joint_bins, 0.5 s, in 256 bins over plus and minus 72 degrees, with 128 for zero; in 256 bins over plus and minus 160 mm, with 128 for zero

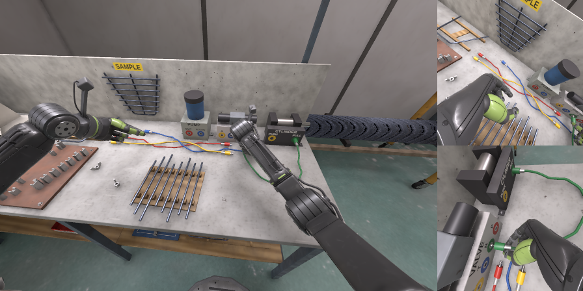R joints 54 -1 -42 63 4 -89 147, 670 -43 48, 63 38 -67, 1 -87 -49, 1, tips 15 35 124, 16 58 125, 6 44 66, -10 42 58, -21 41 53. L joints 30 72 -17 114 67 -65 101, 514 330 202, 38 -69 -61, -66 -67 35, 15, tips 15 -26 124, 15 -67 126, 6 -43 74, -10 -40 66, -21 -39 60. Torso joints 428. Base. Camera 106 11 552, 72 7 -69, 10 -99 0

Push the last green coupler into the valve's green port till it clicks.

133 129 121 125 135 129 132 0 128 128 128 127 128 128 128 128 128 128 128 128 128 128 128 128 128 128 128 128 128 128 39 128 128 128 128 128 128 128 128 128 128 128 128 128 128 128 128 128 128 128
